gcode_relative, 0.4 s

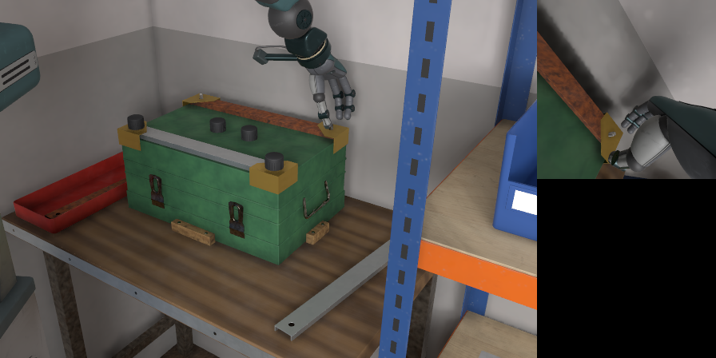R 505 -488 211, -15 -19 -97, 87 -49 -3, 44, tips 15 17 124, 21 76 126, 4 76 125. Base. Camera -583 -465 634, 88 9 -46, 9 -100 -1

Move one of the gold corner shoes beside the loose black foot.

G91 G1 X0.0 Y0.0 Z0.0 A0.0 B0.0 C0.0 S67.1
M100 (thumb) -0.2 -27.3 -1.2
M100 (index) -6.1 28.7 -1.9
M100 (middle) 2.7 -33.5 -45.9
